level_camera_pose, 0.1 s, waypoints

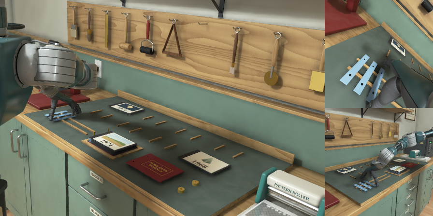R -436 572 1548, 2 100 2, 64 -3 76, 96, tips 15 -12 123, 24 127 113, 4 126 121, -15 127 113, -28 76 109. Base. Camera 612, 2 31 95, 100 -6 0
R391643637502600502564497576096t500500500i500500500m500500500r500500500l500500500 B500500500

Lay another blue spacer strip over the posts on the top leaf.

R391645637501600502564497577096 B500501500
